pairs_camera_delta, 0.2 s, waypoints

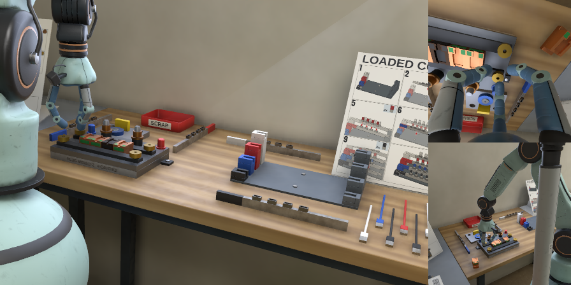R -315 -47 1071, -7 95 31, -76 -26 60, 29, tips 0 -23 147, 20 11 147, -20 11 146. Base. Camera 381, 7 -95 -31

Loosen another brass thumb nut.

position x=-3 y=+2 z=-6 rotation rx=-2.1 ry=+27.0 rz=+8.8 grip=-1 thumb thumb_x=+0 thumb_y=+1 thumb_z=-1 index index_x=+0 index_y=+0 index_z=+0 middle middle_x=+1 middle_y=+0 middle_z=+0 | base forward=+0 left=+0 turn_left=+0.0
